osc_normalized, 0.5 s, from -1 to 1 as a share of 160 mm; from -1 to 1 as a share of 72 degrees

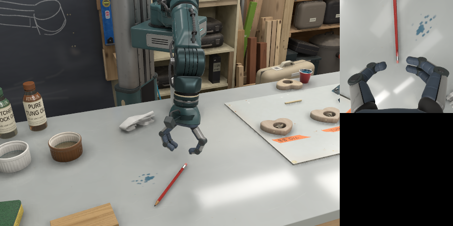R 371 -529 62, 0 -17 -98, -100 -1 0, 35, tips 0 -25 108, 10 24 109, -10 24 109. Camera 677 -1172 548, -41 78 -47, 89 45 -2

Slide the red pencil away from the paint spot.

[-0.016, 0.010, -0.228, 0.000, 0.000, 0.000, 0.58, 0.000, 0.035, 0.000, 0.000, -0.049, 0.001, 0.000, -0.049, 0.001]
